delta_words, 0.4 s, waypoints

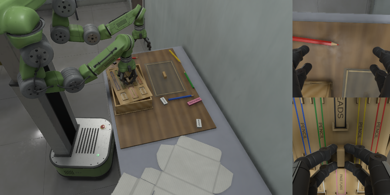R -103 858 902, 1 100 0, 92 -1 39, 10, tips 18 -13 147, 18 13 147, -18 11 147, -18 -13 146. L -45 872 1226, 0 100 0, 97 0 24, 113, tips 19 64 147, 18 -65 147, -18 -65 147, -18 65 147. Base. Camera 964, 0 74 67, 100 0 0

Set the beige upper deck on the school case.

R down 2 near 1 tipaway 0 open 8t500495500i500504500m500504500r500495500 L left 9 down 2 away 1 close 25t500491500i500517500m500517500r500483500 B500500500
